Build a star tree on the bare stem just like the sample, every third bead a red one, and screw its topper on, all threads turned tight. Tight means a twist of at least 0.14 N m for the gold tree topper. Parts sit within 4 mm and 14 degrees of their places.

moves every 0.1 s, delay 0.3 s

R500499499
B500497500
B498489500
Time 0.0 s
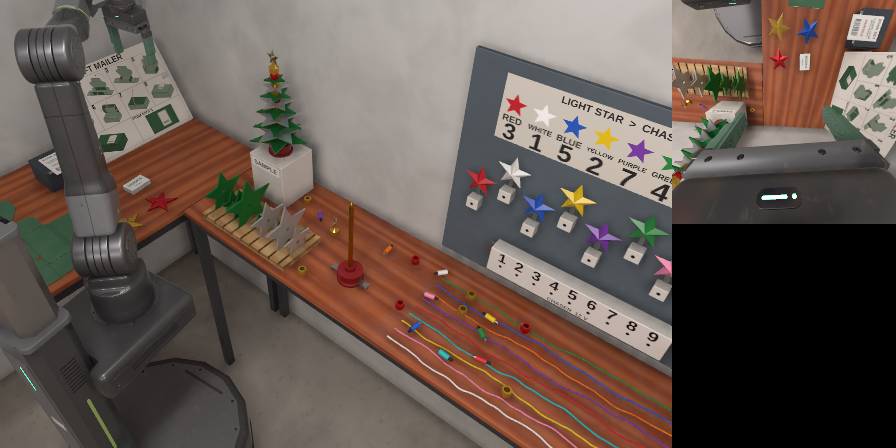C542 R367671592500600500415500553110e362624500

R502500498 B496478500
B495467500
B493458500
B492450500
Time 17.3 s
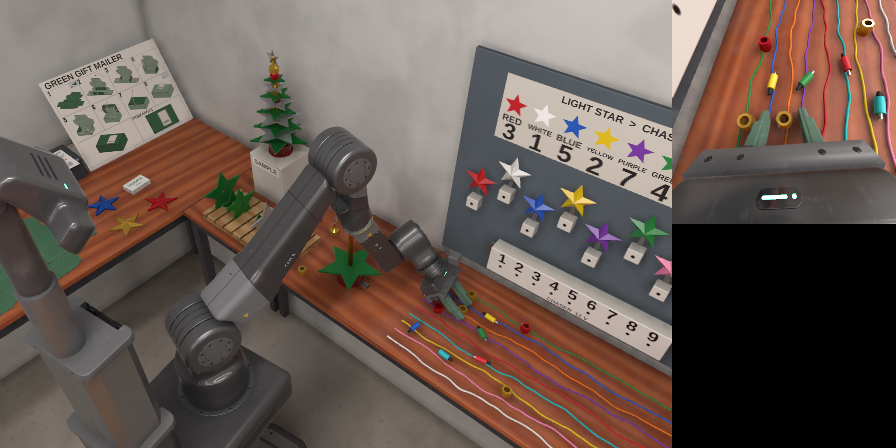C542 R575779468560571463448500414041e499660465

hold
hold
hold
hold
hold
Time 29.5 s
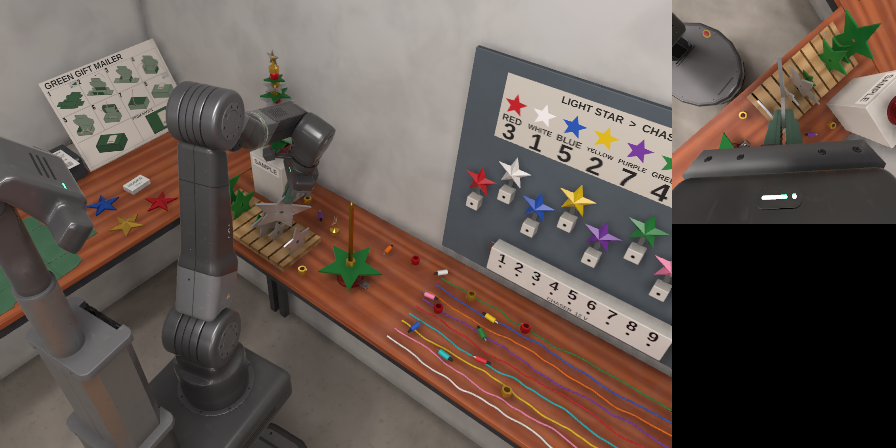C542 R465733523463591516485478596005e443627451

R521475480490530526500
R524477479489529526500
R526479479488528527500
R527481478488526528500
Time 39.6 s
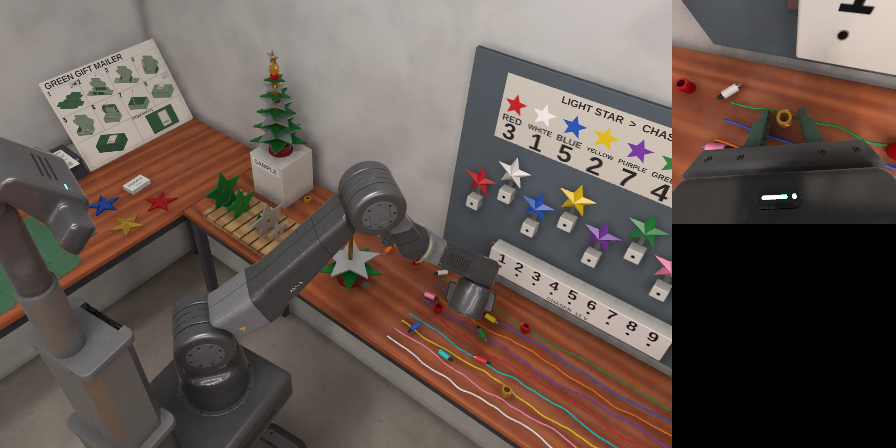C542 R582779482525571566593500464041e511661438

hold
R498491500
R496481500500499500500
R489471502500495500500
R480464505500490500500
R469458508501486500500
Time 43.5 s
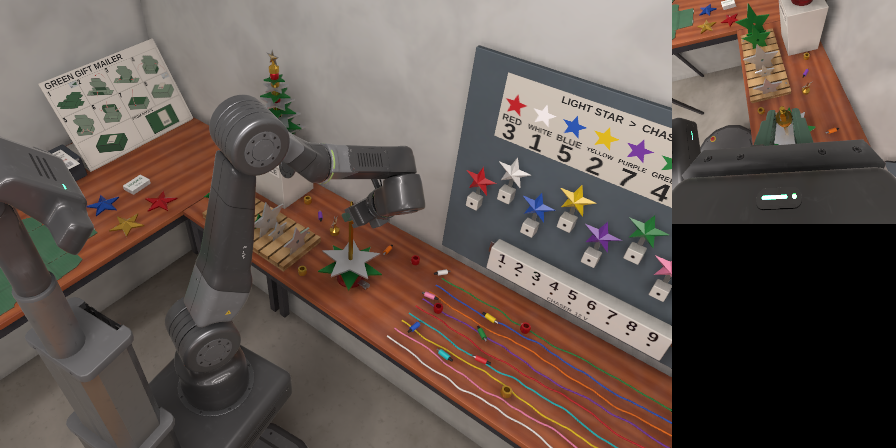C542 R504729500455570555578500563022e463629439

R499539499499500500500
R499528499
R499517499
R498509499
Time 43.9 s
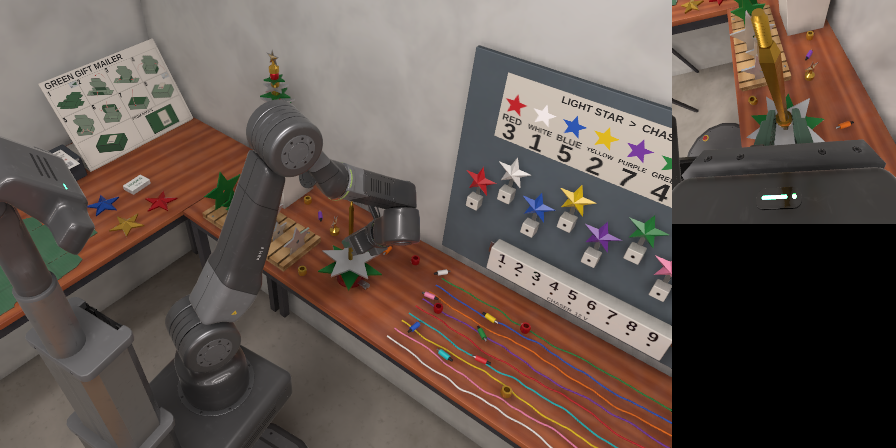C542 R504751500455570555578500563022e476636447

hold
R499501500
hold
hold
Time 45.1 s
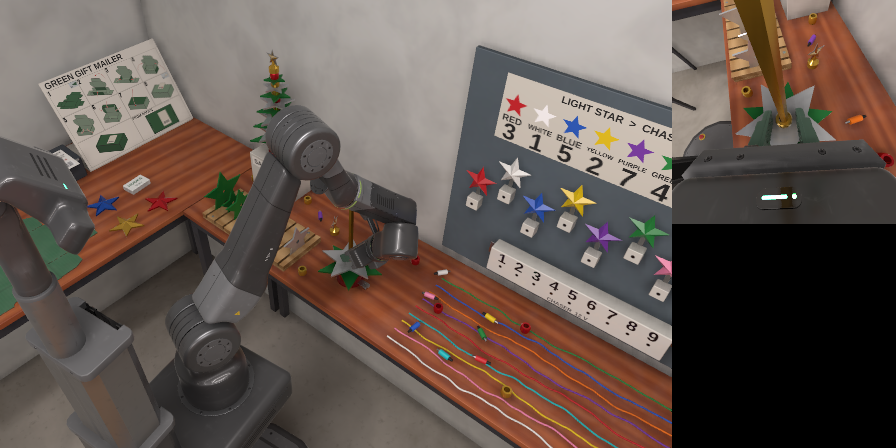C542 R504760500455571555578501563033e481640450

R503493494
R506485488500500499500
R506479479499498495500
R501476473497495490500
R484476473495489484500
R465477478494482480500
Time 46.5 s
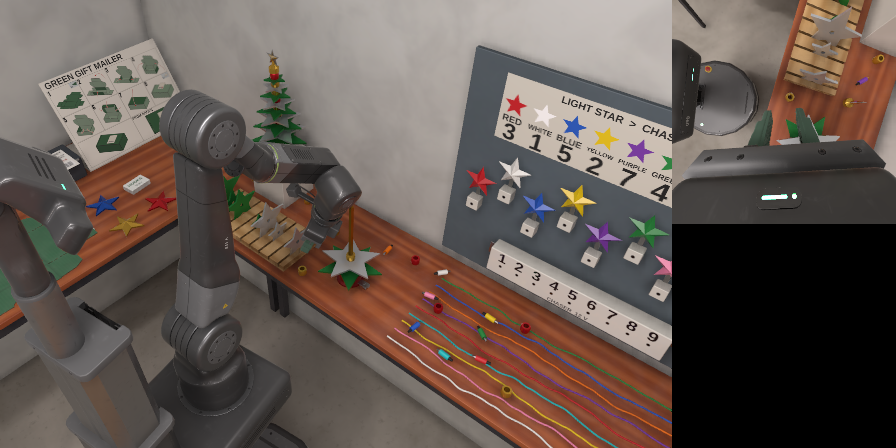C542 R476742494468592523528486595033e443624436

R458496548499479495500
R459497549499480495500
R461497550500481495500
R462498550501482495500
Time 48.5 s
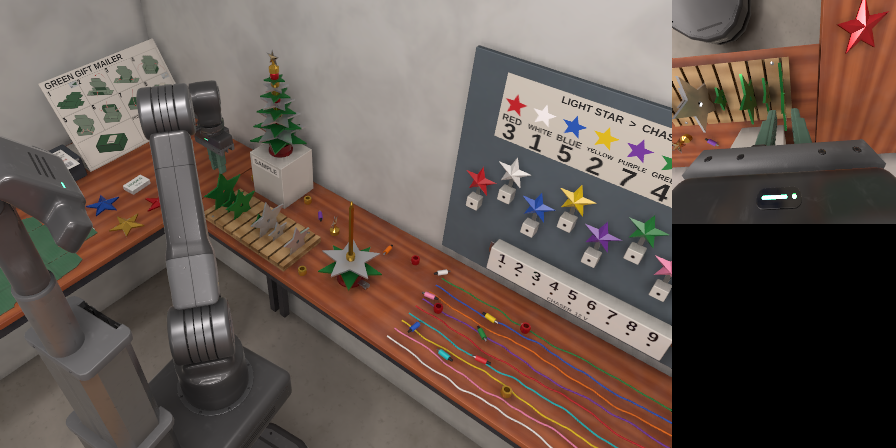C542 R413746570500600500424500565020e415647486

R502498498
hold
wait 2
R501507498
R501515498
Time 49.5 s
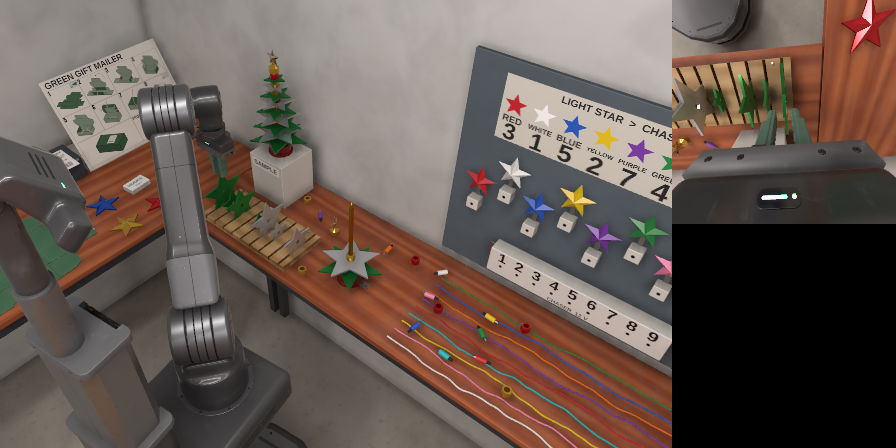C542 R414750570500600500424500565020e415648487

R500503498
hold
hold
R501498499500500500480
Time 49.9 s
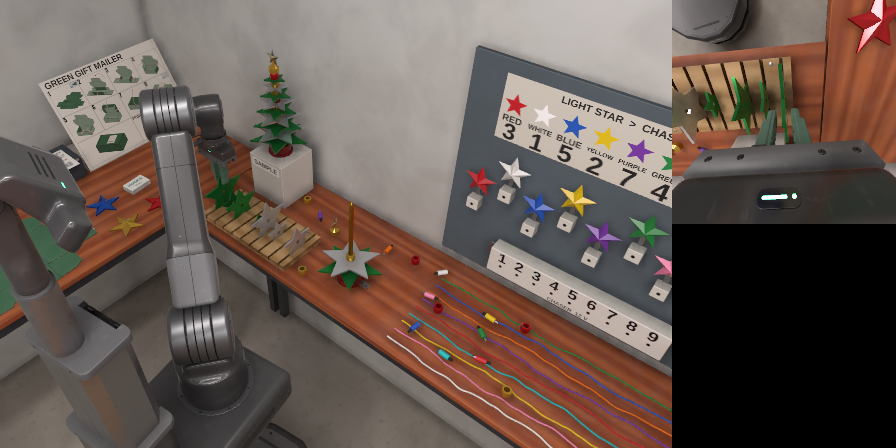C542 R413755570500600500424500565020e414650490

hold
hold
hold
hold
hold
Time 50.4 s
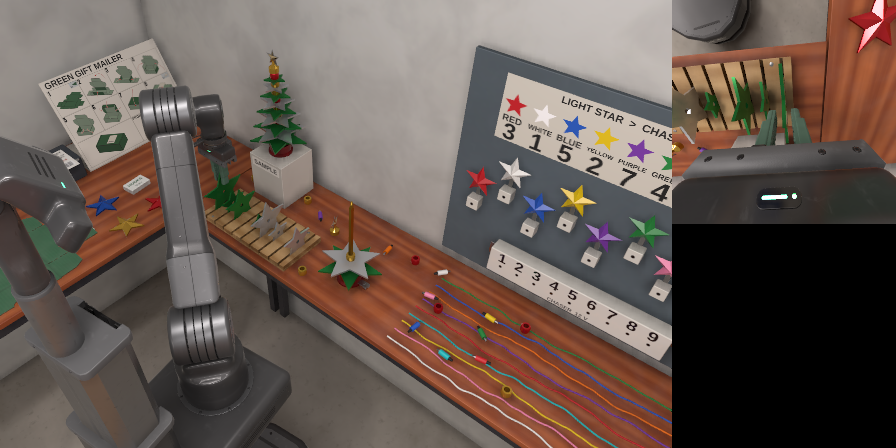C542 R414756570500600500424500565020e414650490

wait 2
R500490499
R500479498501500500500
R501467493502499498500
R503458485504498496500
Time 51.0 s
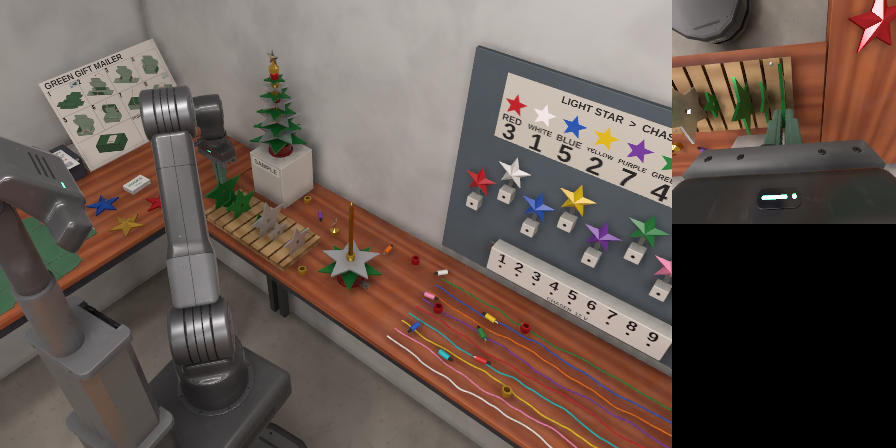C542 R414755570500600500424500565004e414650490

R509451475504496491500
R518449467502495485500
R531455461499492477500
R541463458497490471500
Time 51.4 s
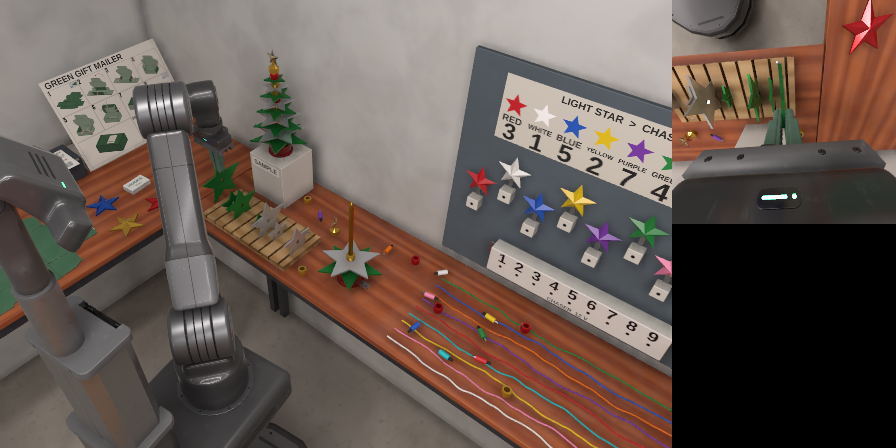C542 R414741566504600504423501564004e415644482

R549470458496489467500
R554473458495489465500
R557477459495489465500
R557479459494489467500
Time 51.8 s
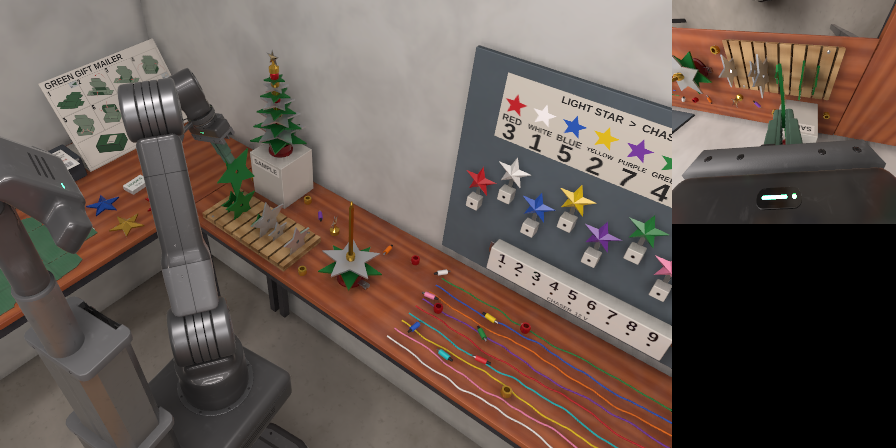C542 R428723550538592506421529553004e416633465

R557481459493489468500
R556483459493490469500
R555485459492490470500
R554487459492491471500
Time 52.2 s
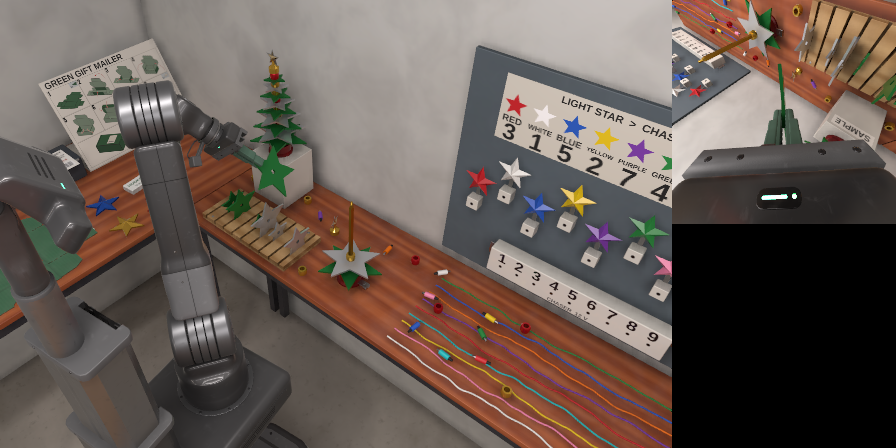C542 R452713533576565509437568537004e419628453

R553491458491491472500
R550496458490492475500
R544502460489494479500
R537507465489496483500
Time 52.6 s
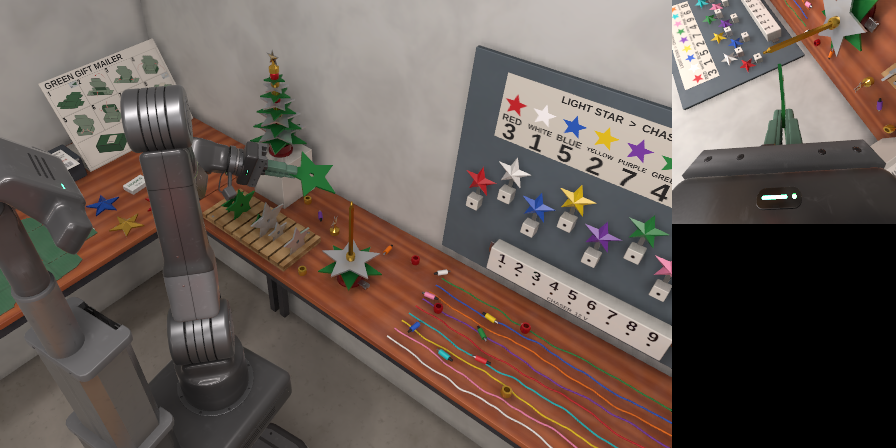C542 R475707515595529516468593521004e425625445

R526512475492497488500
R516514484495498493500
R508512492497499497500
R503508497
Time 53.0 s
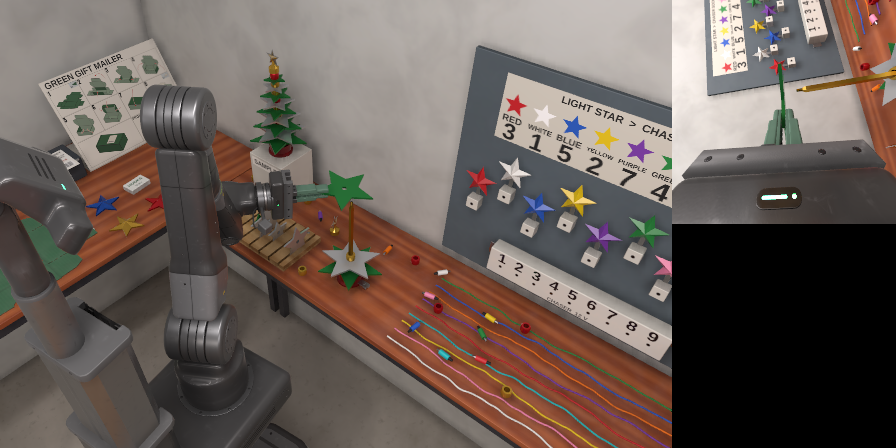C542 R493709499598504522495600504004e433625446

hold
hold
hold
hold
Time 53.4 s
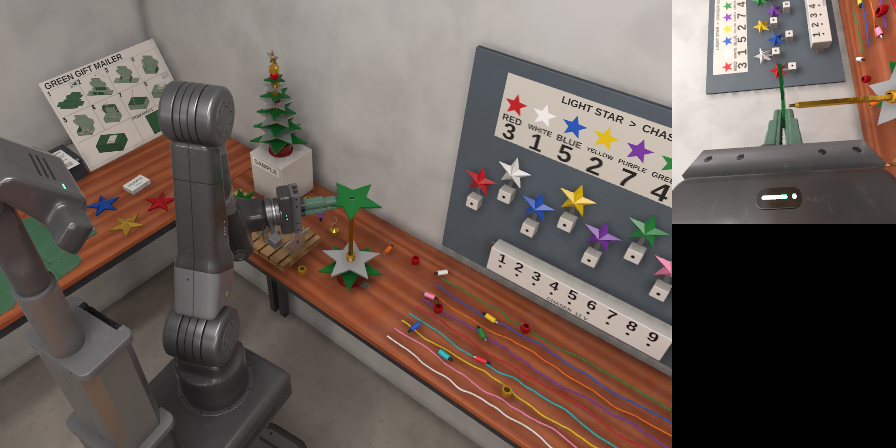C542 R496713496597500523500600500004e439628453

hold
R500500500
hold
R499500500
R499500500
R500500500
hold
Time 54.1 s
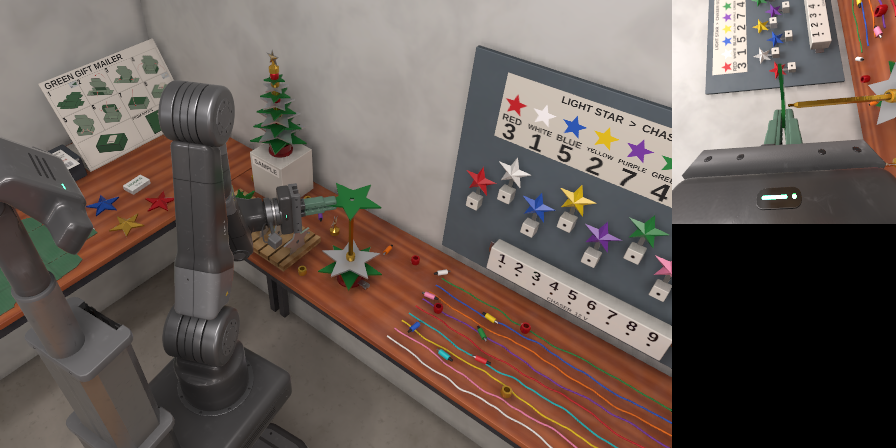C542 R496714497597500523499600500004e439628453

R501503500500500499500
R500508500
R500510500
R500511500
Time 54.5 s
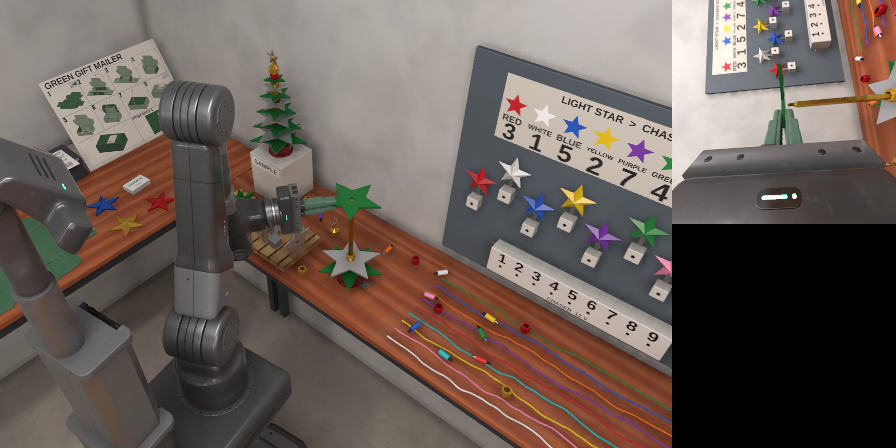C542 R496714497597500523499600500004e439628454

R500513500
R500518500
R500529499
R501539499
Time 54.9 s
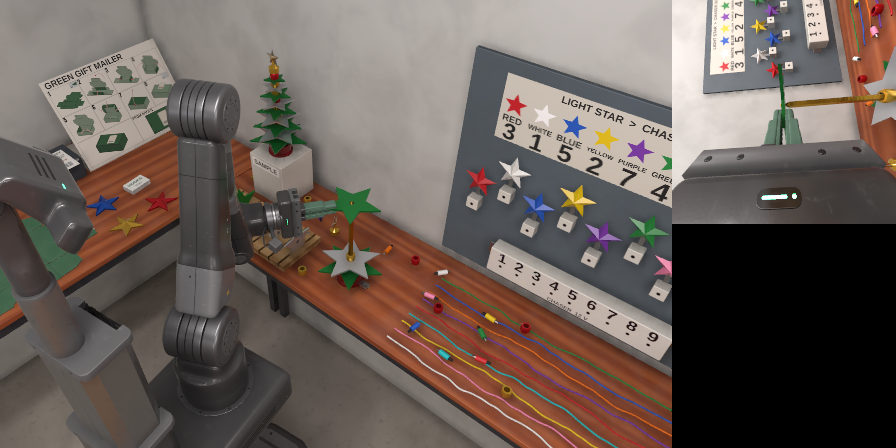C542 R496718497597500523500600500004e440631460

R501546500
R500549500
R500548500
R500544499
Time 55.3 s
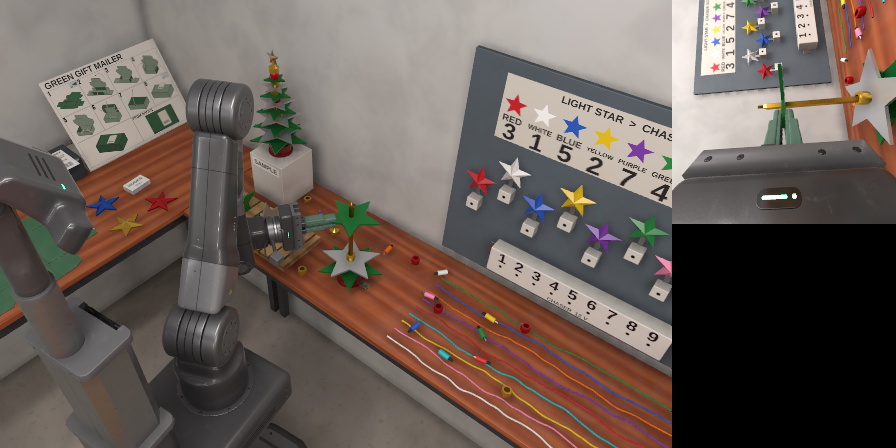C542 R496729497597499523501600500004e445640477

R501534499
R501524499
R500515499
R500509500
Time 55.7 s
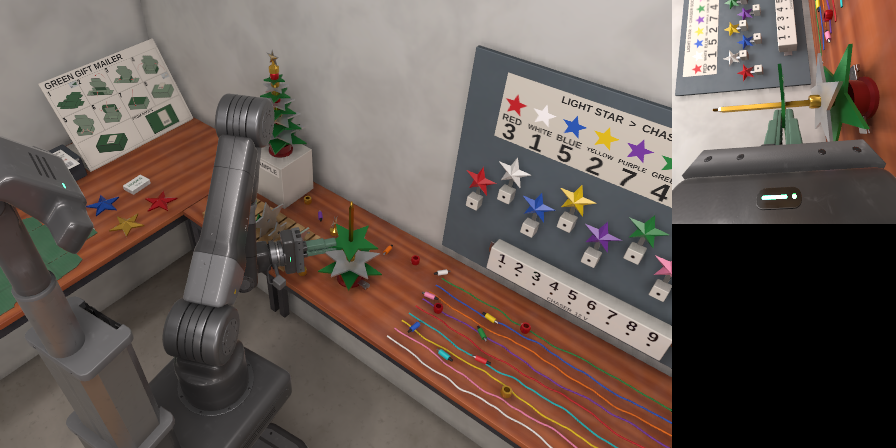C542 R496750497597499523501600500004e450662500

hold
hold
R501499499
hold
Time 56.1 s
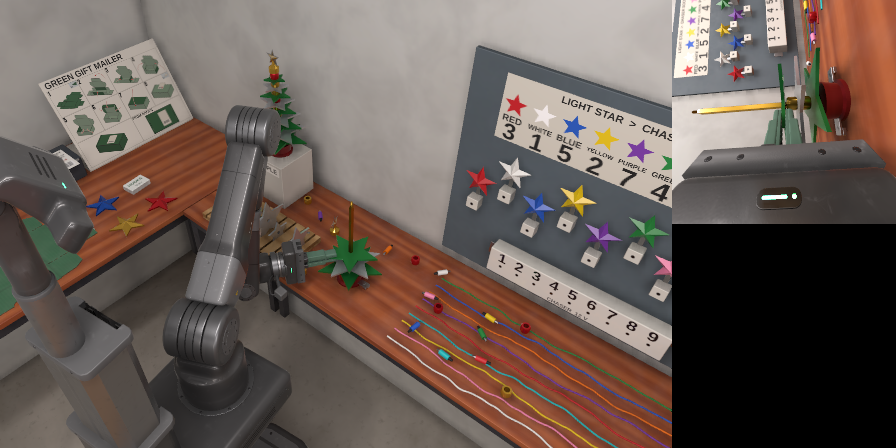C542 R496758497597500523500600500004e452671507

R500499499500500500510
R500499499500500500509
hold
hold
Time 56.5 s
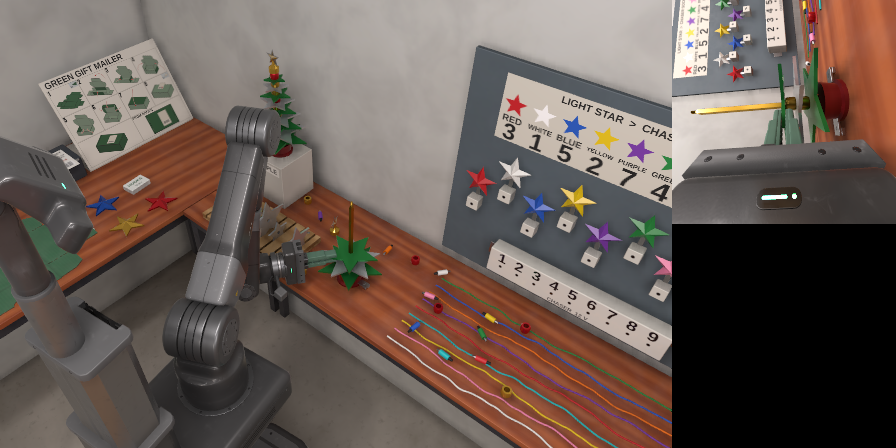C542 R496758497597500523500600500004e452672507

R500500499
hold
hold
hold
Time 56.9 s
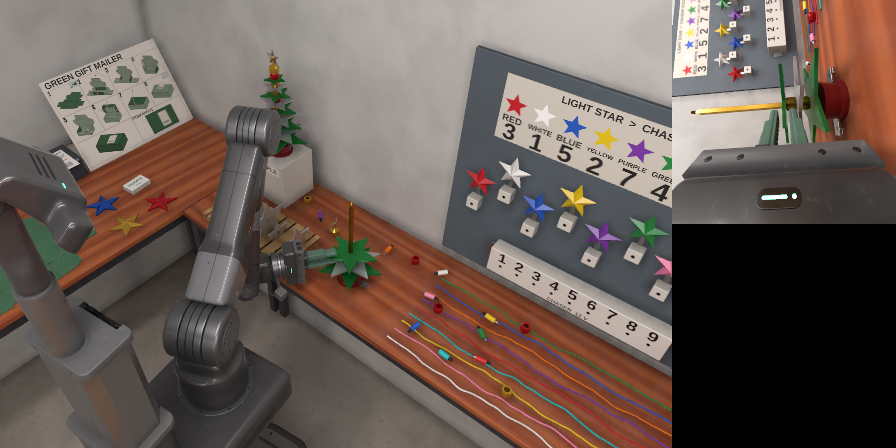C542 R496758497597500523500600500014e452671506

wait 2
R492499497
R483499495499500500500
R476499490496501502500
R475498484492502505500
R486495476484505511500
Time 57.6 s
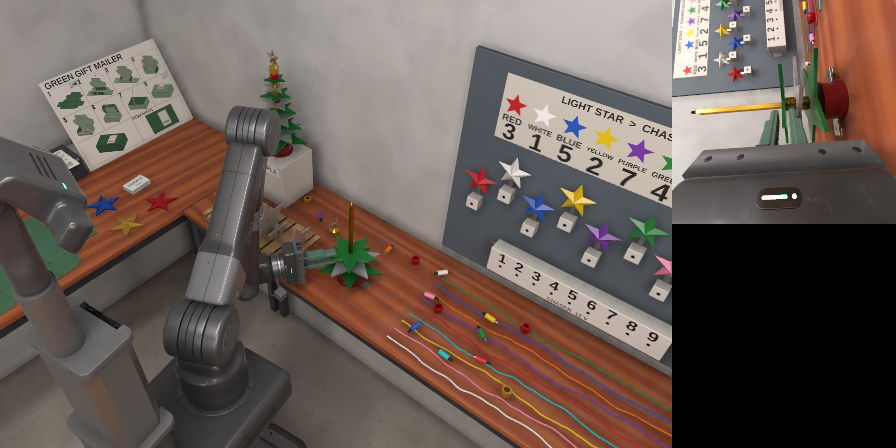C542 R495758497597500523500600500013e450672507

R503493469475507516500
R524492464471509519500
R539493464471509520500
R549495470474508518500
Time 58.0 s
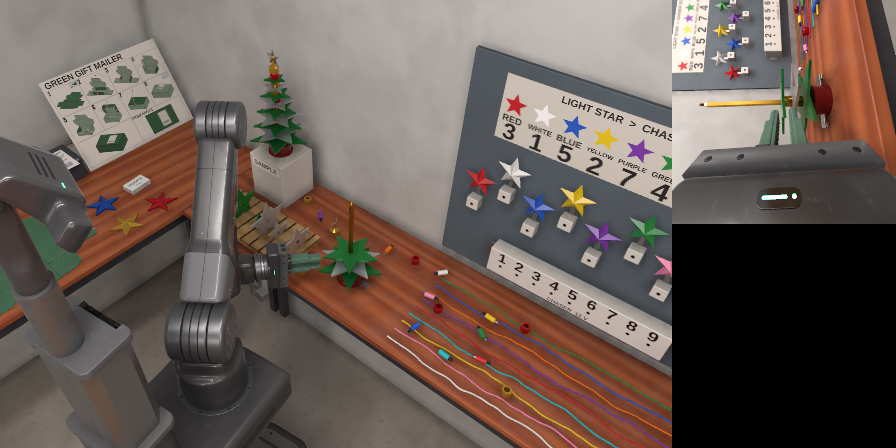C542 R486757491598511519492599487013e435664504

R554497476478506515511
R557499482482504513500
R559500485484502512527
R559501487486500511500
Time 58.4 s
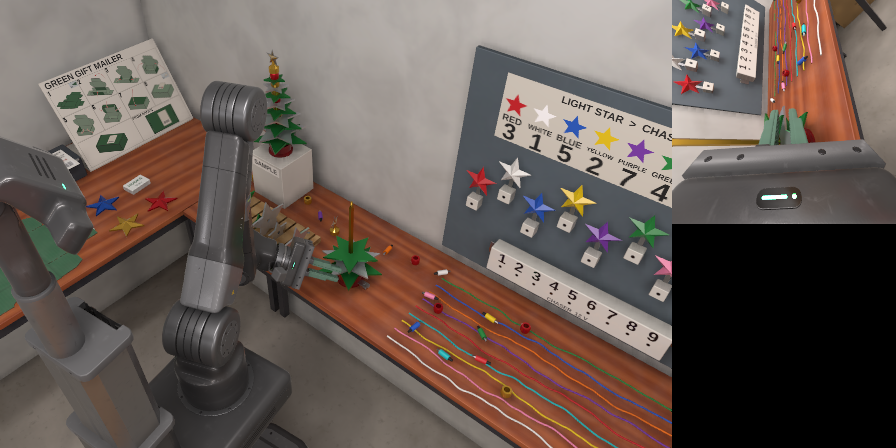C542 R501754476591541496463580452013e451640475

R559503488487499510500
R559504489488498509500
R559505490489497509500
R559504490490496508500
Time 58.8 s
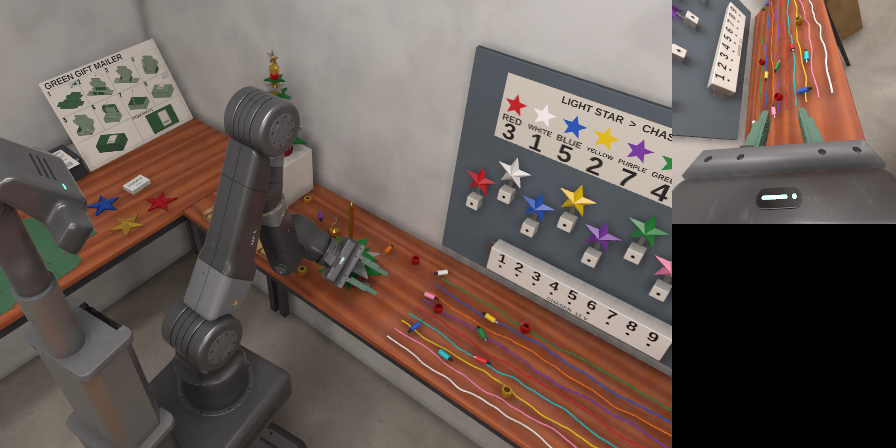C542 R525755470582554482448557437040e465636459

R559505490490495508500
R559506490491494508500
R559507490491493507500
R559508490491493506500
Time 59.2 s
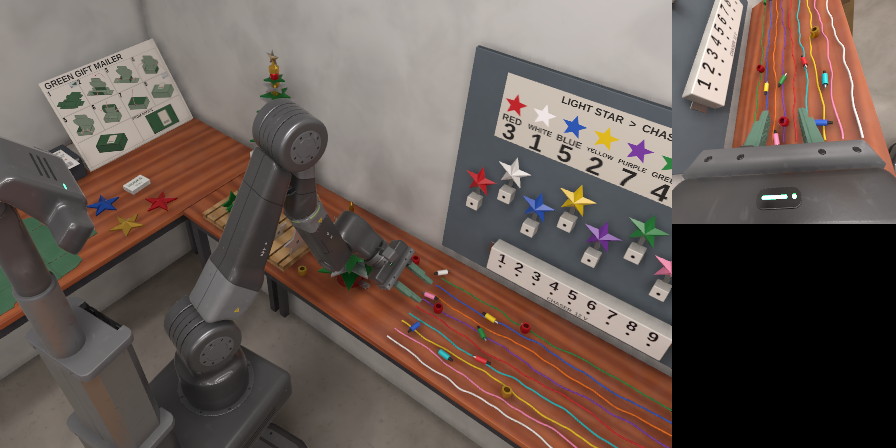C542 R551756465575561475444539427040e478639453

R559509491492493506500
R558511491492492506500
R557513491491491506500
R552516492491490505500
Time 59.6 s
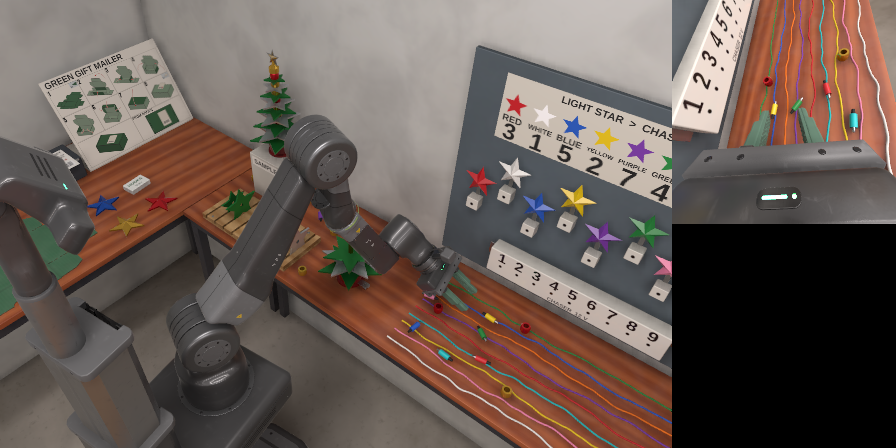C542 R577759460570566474448522417040e491646450

R545517493492491505500
R531518495494493503500
R518518498497496502500
R507514500498498501500
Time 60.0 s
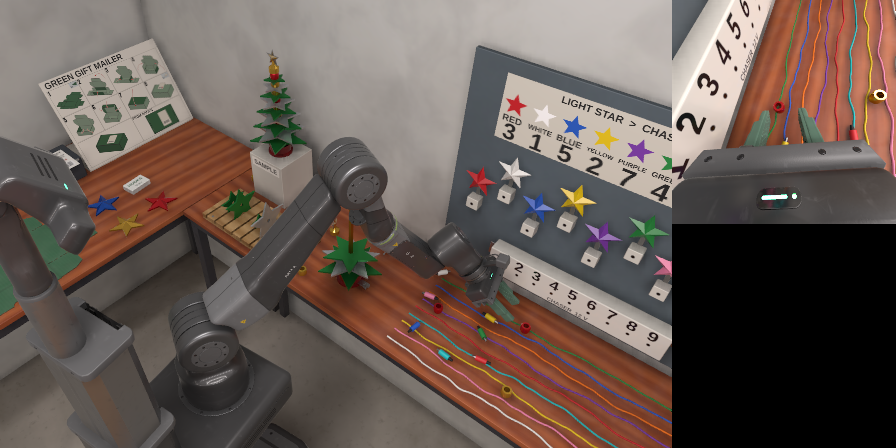C542 R602764456567570474458507410040e504657449

R501509500
hold
hold
hold
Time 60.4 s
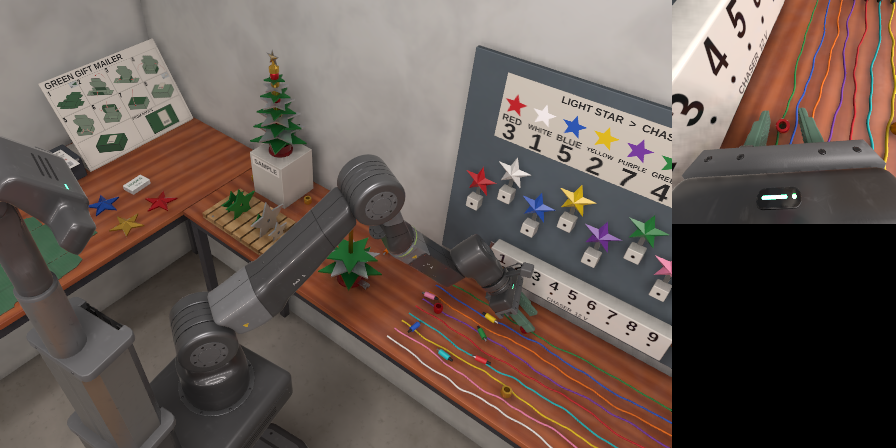C542 R612771454566571475464500407040e511666449

hold
hold
R498499501
hold
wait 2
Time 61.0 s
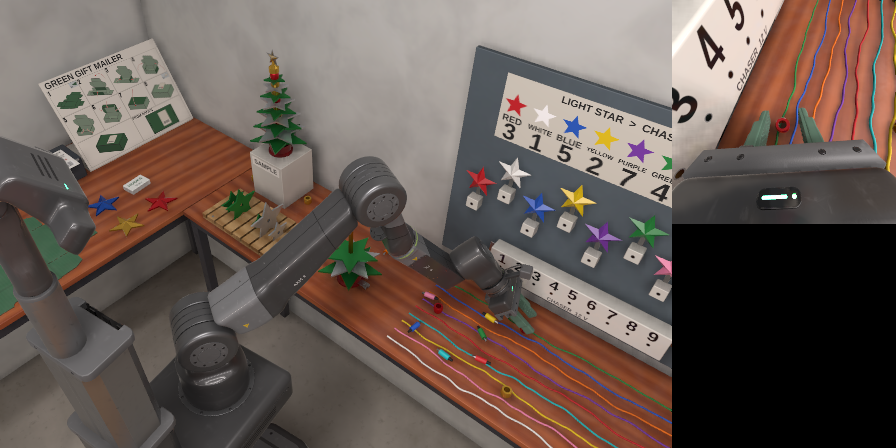C542 R611772454566571475465500406040e512667449

R498503502
R497509504
R497512503501500500500
R498511501
R499508499
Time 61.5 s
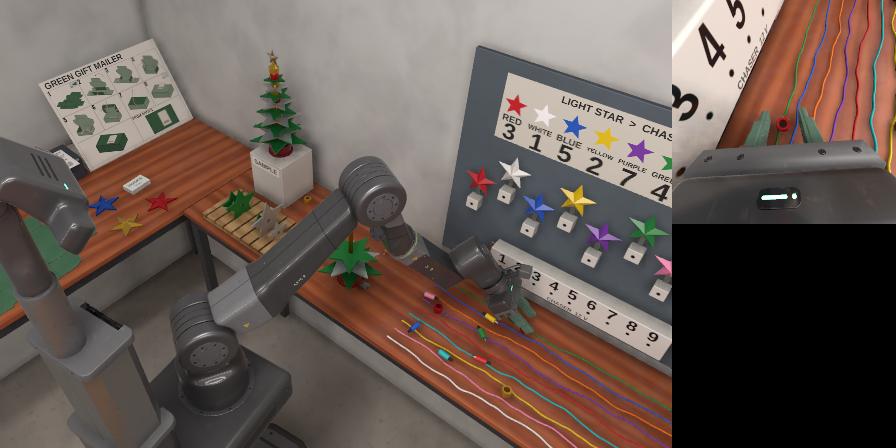C542 R611773455566571475465500406040e512667449

R499505500
R499501500
hold
R499499500500500500460
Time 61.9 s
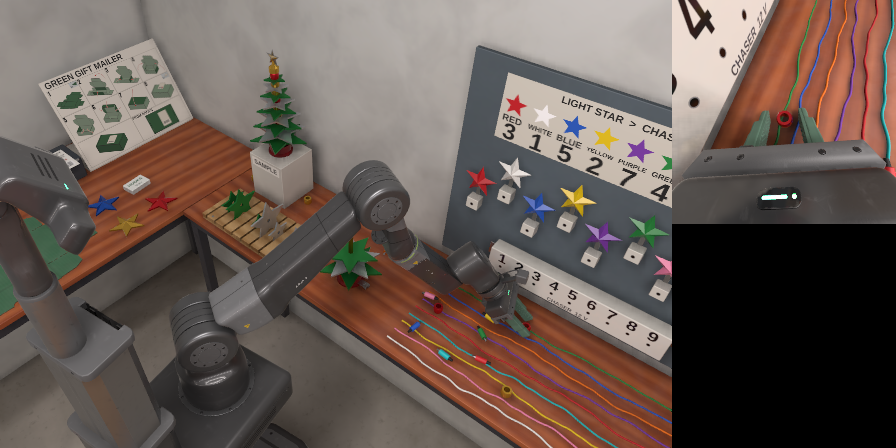C542 R611778455566571475465500407040e514670450

hold
hold
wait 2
R499498499
hold
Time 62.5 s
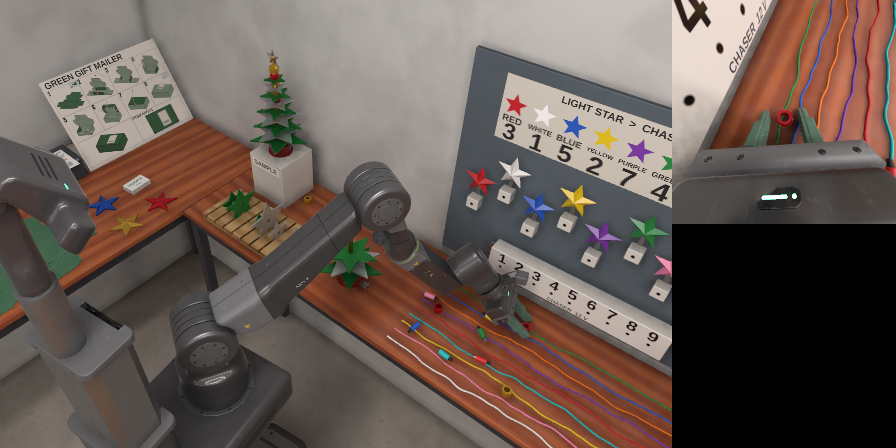C542 R611779456566571475464500407040e514670450

hold
hold
R498491500
R496481501
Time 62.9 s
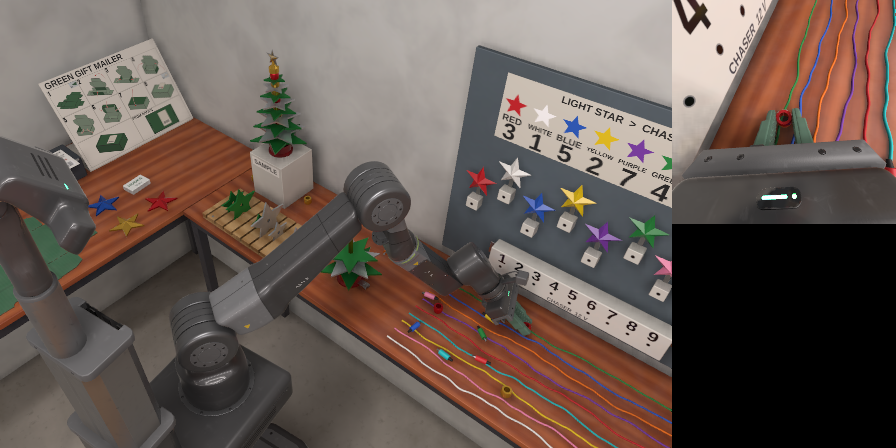C542 R611779455566571475464500407023e514670450

R487471504500499500500
R476465509499498500500
R465461514499497500500
R458460516499497501500
R454462518499497501500
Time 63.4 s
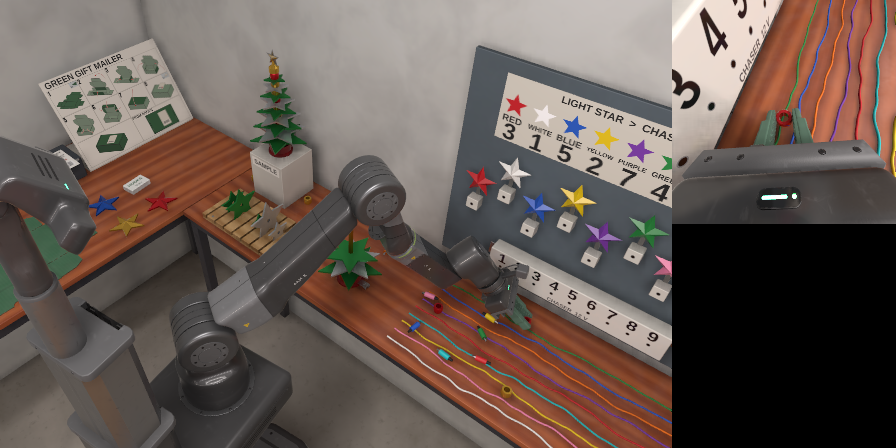C542 R609772456566571476465500406023e510665450

R452464519499497501500
R451465519499497501500
R450465520500497501500
R450466520500496500500
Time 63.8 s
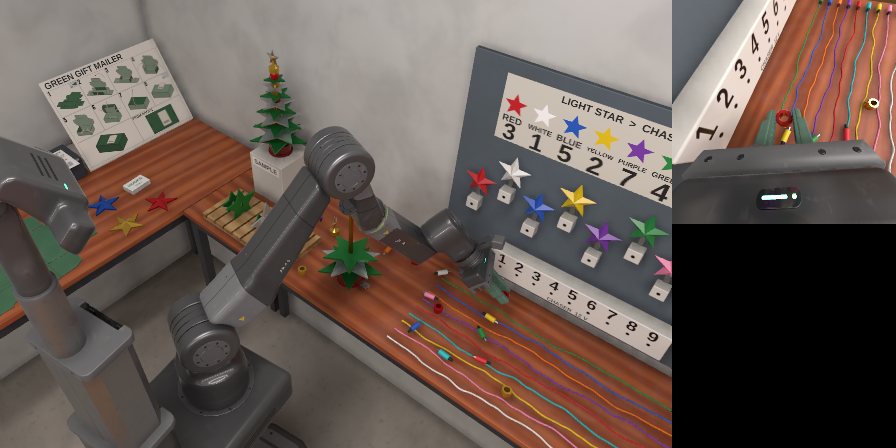C542 R592755463567571478470499405023e494649451

R450467520499496500500
R450467520499496500500
R450467521500496499500
R450468520500496499500
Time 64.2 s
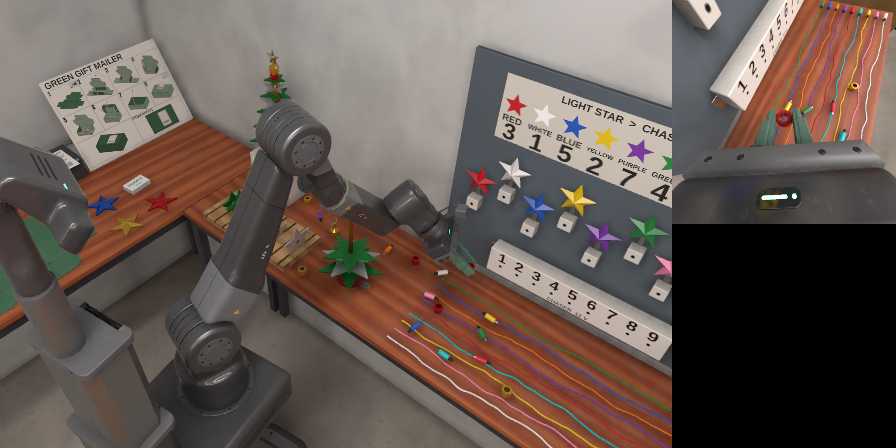C542 R572741472568571481475498403023e475637450

R449469520500496499500
R449470521501496499500
R449470521501495499500
R448471522501494500500
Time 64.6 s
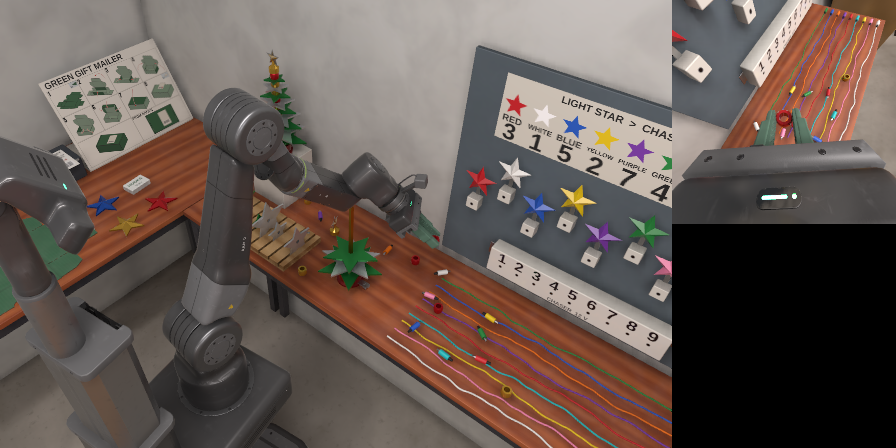C542 R551727481570570485481498402023e456628445

R448474522501494500500
R449480521501494501500
R453488520500494502500
R464498516500495502500
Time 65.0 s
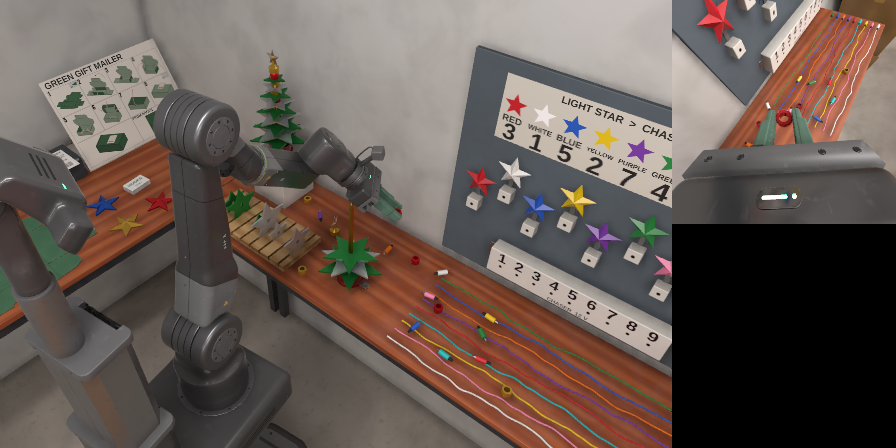C542 R529714490572569491488499401023e440623435

R476506511500496502500
R488508505
R495507502
hold
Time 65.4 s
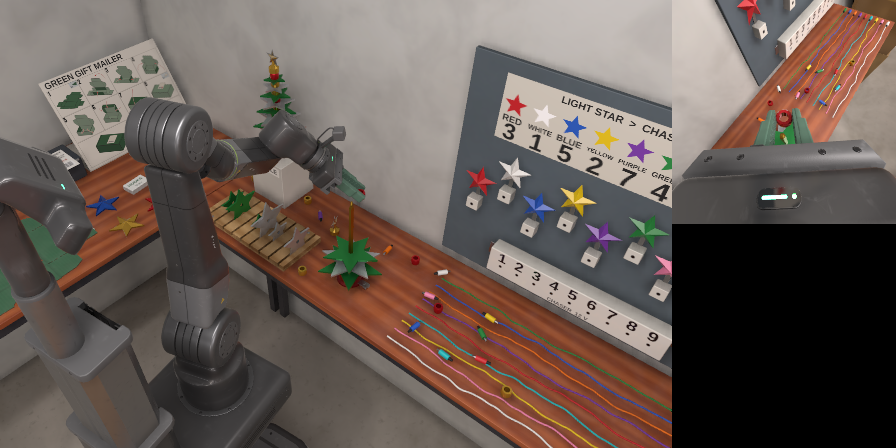C542 R510709498572570497496500400023e433622429

R500501500
hold
hold
hold
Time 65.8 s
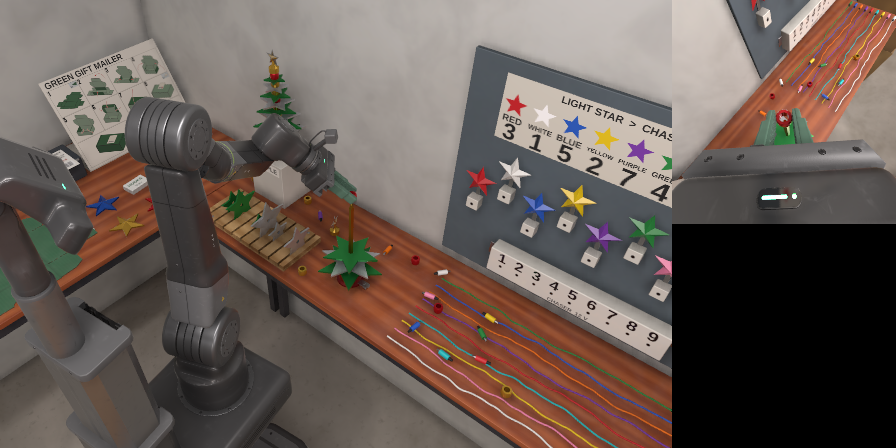C542 R506711499571570499498500400023e433622430

hold
R501500500
hold
R501500499
R500500499
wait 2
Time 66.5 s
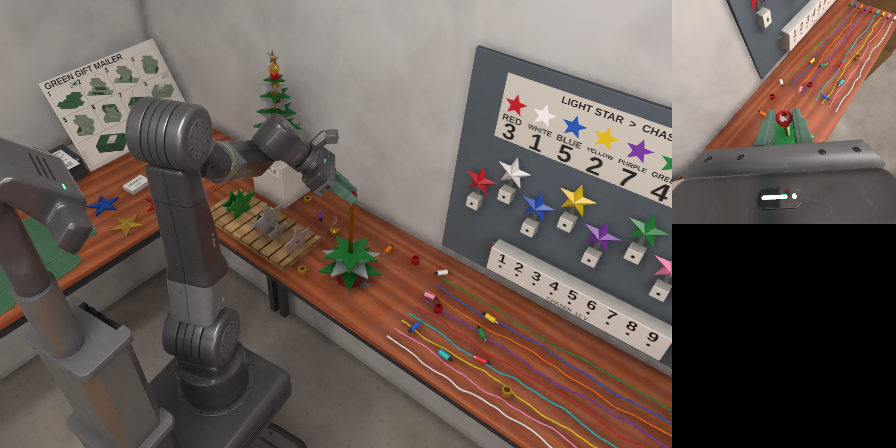C542 R507712499571570499498500400023e433622430

R499504500
R498508499
R499510499
R500510500
R500513500
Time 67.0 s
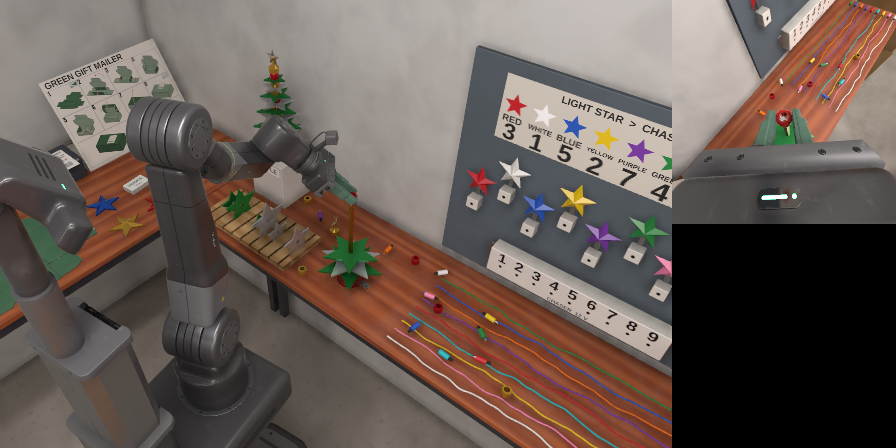C542 R506713499571570499498500400023e433622430

R500518499
R500528499
R500538500
R500545500
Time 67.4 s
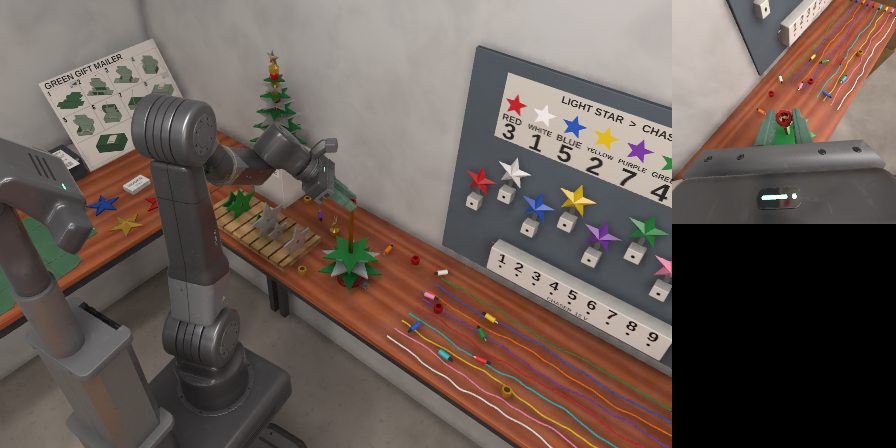C542 R506718499571570499498500400023e434623433

R500547500
R499546499
R499542499
R500533499
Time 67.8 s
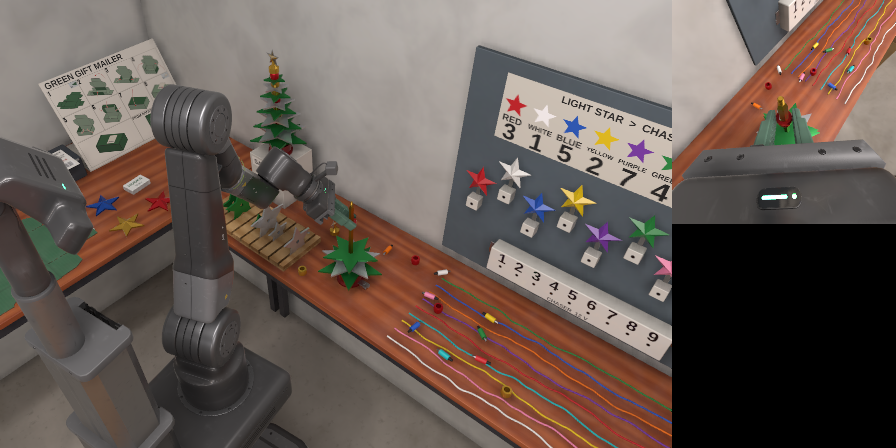C542 R506735499571570498498500400023e439625444

R500523499
R500513499
R499507499
R499503499
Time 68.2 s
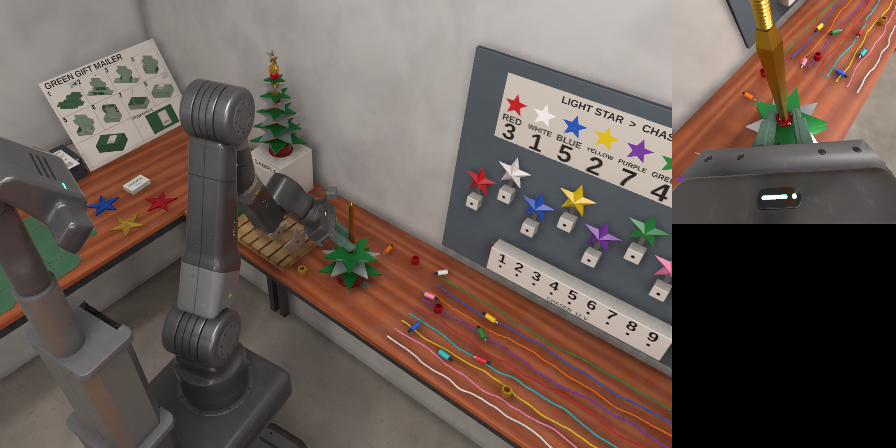C542 R507751499571570498498500400023e446631459

hold
hold
hold
hold
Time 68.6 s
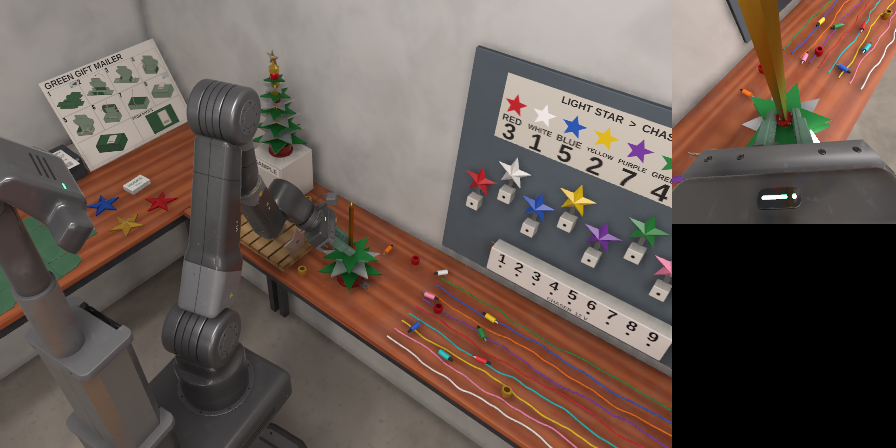C542 R506754499571570499498500400023e448633462

R500499500500500500510
hold
hold
R500500499
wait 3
